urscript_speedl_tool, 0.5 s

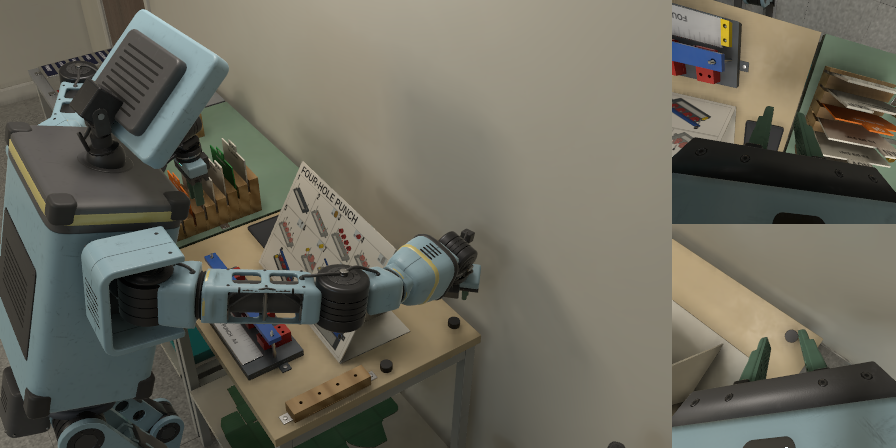R 217 1172 1291, 9 90 43, 97 1 -22, 40. L -401 1099 1602, 1 100 0, -52 1 85, 30. Base. Camera 1280, -2 60 80, 100 4 0

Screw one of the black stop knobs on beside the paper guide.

speedl(in_tool([-0.030, 0.009, 0.080, 0.00, 0.01, 0.01]), a=5) # right
rq_move(163) # right
speedl(in_tool([0.000, 0.000, 0.000, 0.00, 0.00, 0.00]), a=5) # left
rq_move(186) # left
set_base([0.000, 0.000, 0.000])
